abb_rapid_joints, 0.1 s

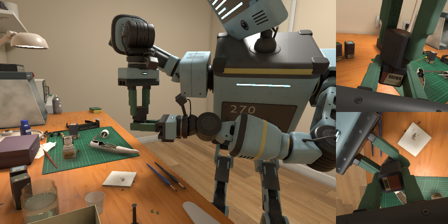R joints 12 118 31 121 115 -82 -19, 416 -359 189, 0 0 -100, 87 -50 0, 31. L joints 90 -14 -80 80 -160 14 -147, 418 -369 146, 17 -99 -1, -99 -17 -1, 31. Torso joints 296. Camera 939 -123 298, -94 -27 -19, -28 96 2
T_ROB_R: MoveAbsJ [12.1,117.7,30.5,120.6,114.9,-82.4,-18.7], vmax, fine, tool0;
T_ROB_R: g_MoveTo 30.9;
T_ROB_L: MoveAbsJ [90.3,-14.4,-79.8,79.8,-160.3,13.7,-147.0], vmax, fine, tool0;
T_ROB_L: g_MoveTo 31.2;
Set_torso [296.3];

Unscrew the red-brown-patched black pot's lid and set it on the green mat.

T_ROB_R: MoveAbsJ [12.2,117.5,30.5,120.5,115.1,-82.3,-18.8], vmax, fine, tool0;
T_ROB_R: g_MoveTo 0.0;
T_ROB_L: MoveAbsJ [89.6,-14.5,-79.5,79.6,-160.9,13.0,-147.2], vmax, fine, tool0;
T_ROB_L: g_MoveTo 50.1;
